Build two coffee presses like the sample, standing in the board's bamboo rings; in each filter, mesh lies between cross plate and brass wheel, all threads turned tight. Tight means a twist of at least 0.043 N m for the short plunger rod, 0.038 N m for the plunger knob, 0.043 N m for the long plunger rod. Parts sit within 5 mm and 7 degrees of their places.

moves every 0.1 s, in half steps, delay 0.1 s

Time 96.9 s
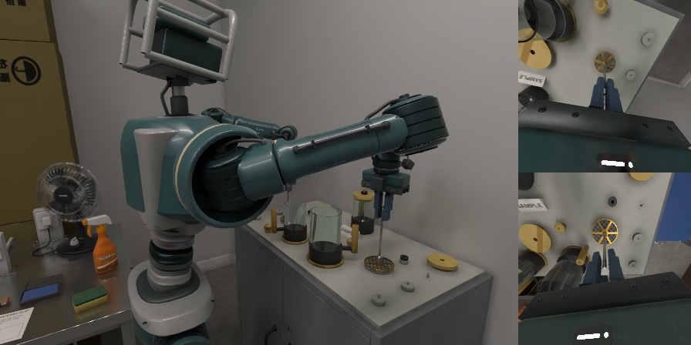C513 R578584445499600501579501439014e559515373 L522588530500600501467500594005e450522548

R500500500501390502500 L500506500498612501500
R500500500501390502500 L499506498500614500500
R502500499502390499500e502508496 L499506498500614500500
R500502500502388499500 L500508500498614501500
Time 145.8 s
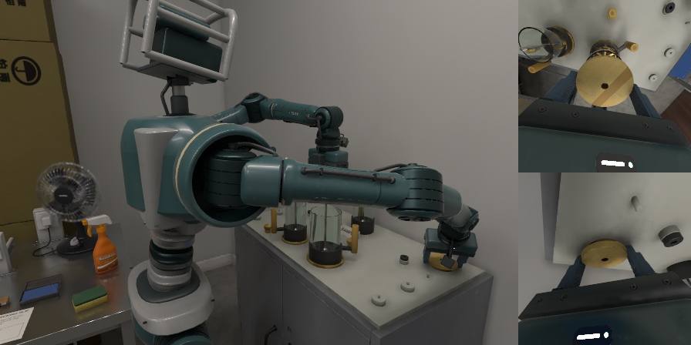C513 R623619446520584550406501535073e561543372 L543572457501600501553500415093e493511512

L500542500
L500532500
L500518500
hold
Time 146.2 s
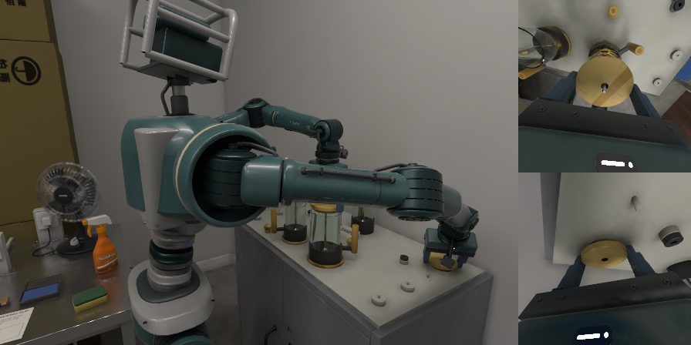C513 R623619446520584550406501535073e561543372 L543579457501600500553500415093e494515513

hold
L500504500
L498510501
L497508499
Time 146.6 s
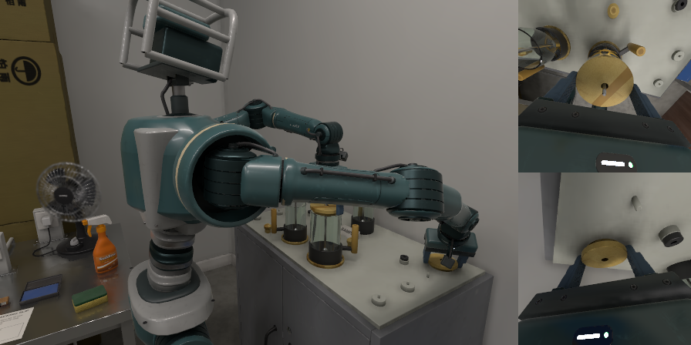C513 R623619446520584550406501535073e561543372 L543580457502600500553499415093e494515513

L497508499
hold
hold
hold
